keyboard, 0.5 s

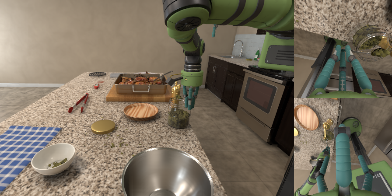R 267 -1 847, 0 100 0, 70 0 72, 102. L 180 265 606, 3 100 -2, -70 4 71, 15. Camera 403, 0 36 93, 100 -1 0

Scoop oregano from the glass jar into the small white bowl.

L> a3 s2 i2 e2 j1 x15
